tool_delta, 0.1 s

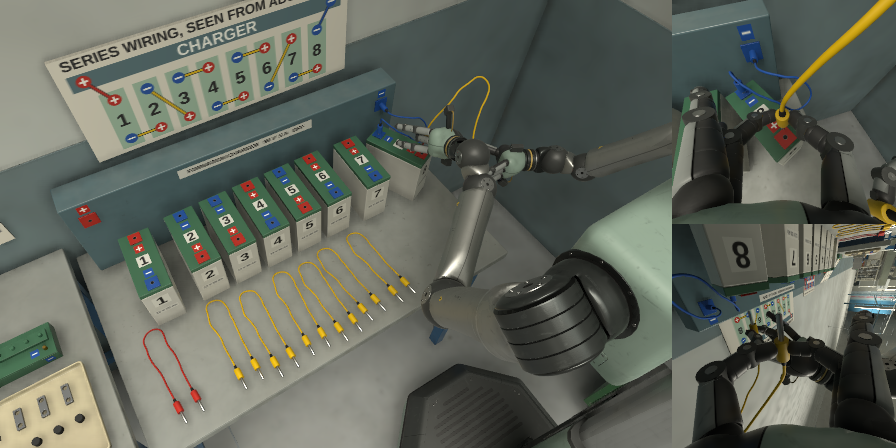R 381 971 888, -100 1 -3, 3 -1 -100, 9, tips 0 -16 128, 23 83 143, 0 11 130, -23 87 141. L 270 931 948, -25 52 82, 97 13 22, 9, tips 0 13 144, 23 -86 142, 0 -14 146, -23 -78 145. Base. Camera 1918, 2 82 57, 100 -2 0

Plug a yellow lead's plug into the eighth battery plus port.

R503500501501499499491t500508496i500505497m500487492r500502499 L500500500500500500491t500479489i500496497m500534481r500500500 B500500500
